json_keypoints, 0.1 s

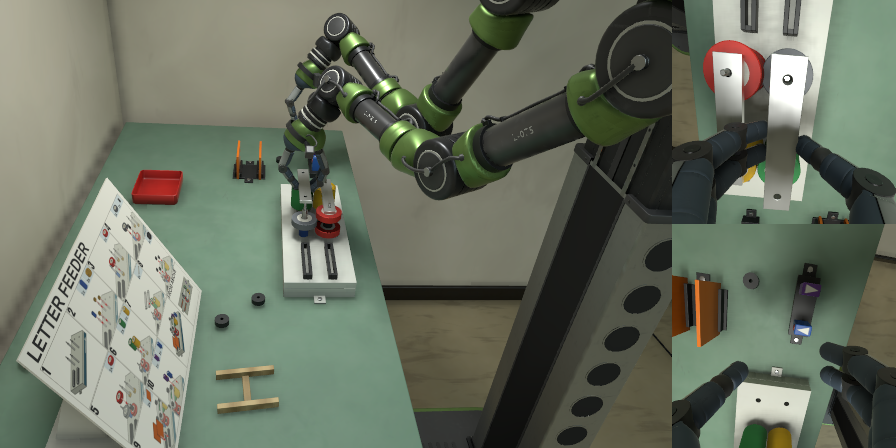R 402 -621 177, 0 0 -100, -97 -25 0, 62, tips 0 -40 145, 12 39 147, -12 39 147. L 430 -325 144, -3 1 -100, 100 -1 -3, 21, tips 0 17 145, 12 -20 146, -12 -20 146. Base. Camera 513 773 773, -13 -82 -55, -99 9 9
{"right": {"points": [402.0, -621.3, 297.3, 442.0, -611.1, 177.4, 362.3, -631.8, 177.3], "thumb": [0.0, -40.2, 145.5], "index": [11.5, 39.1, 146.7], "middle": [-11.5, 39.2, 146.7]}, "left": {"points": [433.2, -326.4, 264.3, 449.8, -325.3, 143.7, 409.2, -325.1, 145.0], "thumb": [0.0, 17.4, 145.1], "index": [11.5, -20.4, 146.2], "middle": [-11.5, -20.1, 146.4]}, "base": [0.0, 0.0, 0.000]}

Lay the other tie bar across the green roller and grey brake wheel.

{"right": {"points": [401.6, -621.4, 297.3, 442.1, -611.1, 177.4, 361.5, -632.0, 177.3], "thumb": [0.0, -40.5, 145.5], "index": [11.5, 39.5, 146.8], "middle": [-11.5, 39.6, 146.7]}, "left": {"points": [433.7, -326.8, 257.3, 442.7, -325.6, 136.9, 417.2, -325.5, 137.7], "thumb": [0.0, 3.1, 139.9], "index": [11.5, -7.7, 142.2], "middle": [-11.5, -6.5, 141.6]}, "base": [0.0, 0.1, 0.000]}
